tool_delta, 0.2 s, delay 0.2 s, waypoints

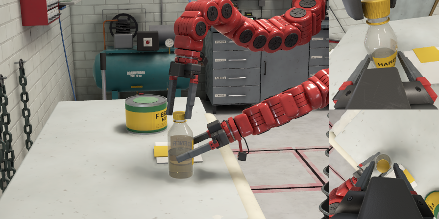R 29 392 1391, -16 97 -19, -73 1 68, 56. L 33 509 1392, -91 40 1, 1 0 100, 80. Camera 1501, -1 26 96, 100 2 0

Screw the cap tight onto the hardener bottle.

R499494503499476499500 L506498511500500500481
